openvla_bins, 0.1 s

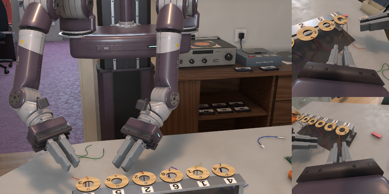R -180 157 826, 62 68 -39, -70 26 -67, 14. L -60 168 872, -51 74 -43, -79 -21 58, 18. Base. Camera 1303, 0 -94 -35

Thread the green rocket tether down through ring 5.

127 125 130 137 132 131 146 128 128 128 128 128 128 49 128 128 128
